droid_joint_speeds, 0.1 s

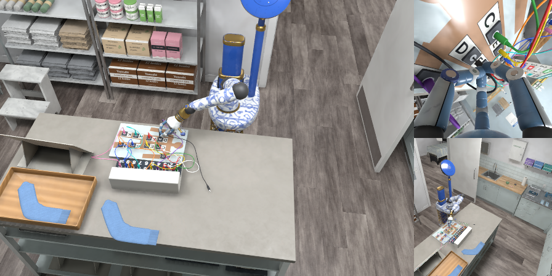R joints -22 51 -76 131 127 27 -82, 405 -379 66, 32 -66 -67, 29 -61 74, 0, tips 0 -4 142, 10 1 145, -10 2 145. Torso joints 488. Base. Camera 1854 46 1796, -64 -6 -76, -12 99 1

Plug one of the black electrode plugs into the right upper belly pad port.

[0.00, 0.02, -0.01, 0.01, 0.02, 0.03, -0.01, 0.92, 0.000, 0.000, 0.000, 0.000, 0.000, 0.000, 0.000, 0.000, 0.000, 0.000, 0.000, 0.000, 0.00]
